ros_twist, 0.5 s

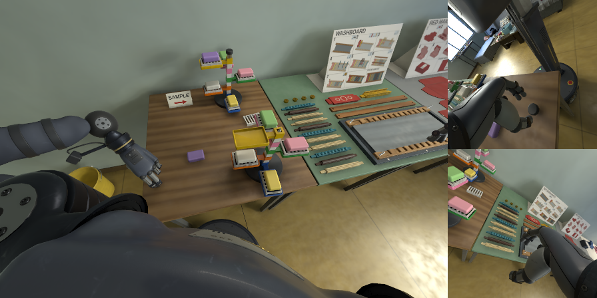R 429 -400 1100, 0 0 -100, 97 25 0, 70, tips 15 4 125, 23 89 126, 6 89 125, -10 40 66, -22 39 59. L 225 332 875, 0 0 -100, 36 93 0, 44, tips 15 -17 124, 24 -77 126, 6 -76 125, -10 -40 66, -22 -39 60. Base. Head 18 57. Camera 116 21 1377, 51 17 -84, 31 -95 0

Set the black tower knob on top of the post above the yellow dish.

right_twist: {linear: {x: 0.000, y: 0.000, z: 0.000}, angular: {x: 0.00, y: 0.00, z: 0.00}}
right_gripper: {position: 0.070}
right_thumb: {thumb_x: 0.000, thumb_y: 0.000, thumb_z: 0.000}
right_index: {index_x: 0.000, index_y: 0.000, index_z: 0.000}
right_middle: {middle_x: 0.000, middle_y: 0.000, middle_z: 0.000}
right_ring: {ring_x: 0.000, ring_y: 0.000, ring_z: 0.000}
right_little: {little_x: 0.000, little_y: 0.000, little_z: 0.000}
left_twist: {linear: {x: -0.002, y: 0.000, z: -0.026}, angular: {x: 0.00, y: 0.00, z: 0.00}}
left_gripper: {position: 0.044}
left_thumb: {thumb_x: 0.000, thumb_y: 0.000, thumb_z: 0.000}
left_index: {index_x: 0.000, index_y: 0.000, index_z: 0.000}
left_middle: {middle_x: 0.000, middle_y: 0.000, middle_z: 0.000}
left_ring: {ring_x: 0.000, ring_y: 0.000, ring_z: 0.000}
left_little: {little_x: 0.000, little_y: 0.000, little_z: 0.000}
cmd_vel: {linear: {x: 0.000, y: 0.000}, angular: {z: 0.000}}
head: {pan: 0.00, tilt: 0.00}
